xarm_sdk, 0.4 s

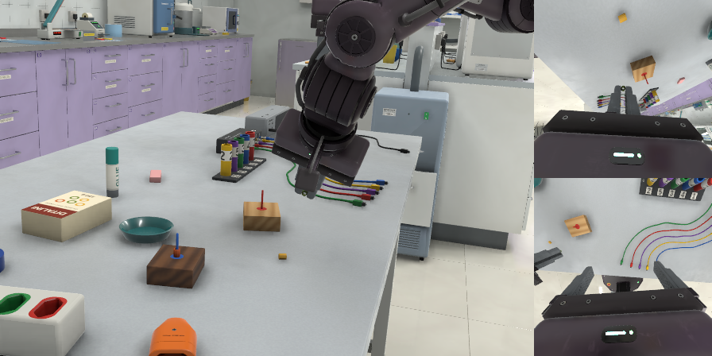R 548 -48 223, 0 0 -100, 0 -100 0, 110. L 554 162 83, 15 -66 -74, 95 -13 30, 7. Camera 532 974 313, 9 -96 -26, -99 -11 5
right.set_servo_cartesian([548.4, -48.3, 223.1, 179.8, 0.1, 0.0])
right.set_gripper_position(850)
left.set_servo_cartesian([553.9, 162.5, 83.5, 157.8, 37.0, 68.6])
left.set_gripper_position(57)

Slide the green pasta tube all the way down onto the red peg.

right.set_servo_cartesian([549.1, -49.5, 222.7, 179.9, 0.2, 0.0])
left.set_servo_cartesian([571.5, 139.5, 105.5, 140.3, 6.5, 39.3])
left.set_gripper_position(51)
